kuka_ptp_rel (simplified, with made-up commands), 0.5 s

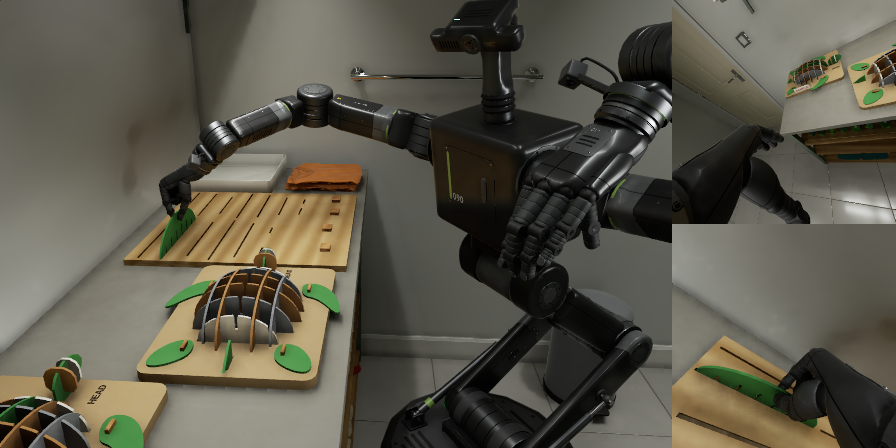R joints 117 57 -115 83 61 -62 71, 636 -447 875, 7 -5 -100, 81 -58 9, 0, tips 15 39 124, 17 54 126, 6 44 72, -10 41 64, -22 39 57. L joints 25 95 31 103 97 -98 16, 378 471 1109, 0 0 -100, -100 0 0, 96, tips 15 12 123, 21 -106 124, 4 -106 125, -13 -107 122, -28 -104 102. Torso joints 181. Base. Camera 818 863 1362, -39 -84 -38, -90 43 -1

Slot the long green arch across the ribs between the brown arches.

R: PTP_REL {A1 3.11, A2 -0.79, A3 2.17, A4 1.08, A5 1.93, A6 -4.89, A7 -1.47}
R: SET_middle({middle_x 0.0, middle_y 0.1, middle_z -2.4})
R: SET_ring({ring_x 0.0, ring_y -0.1, ring_z -2.3})
R: SET_little({little_x -0.2, little_y 1.1, little_z -0.8})
L: PTP_REL {A1 0.06, A2 -0.06, A3 0.03, A4 -0.01, A5 -0.02, A6 -0.08, A7 -0.03}
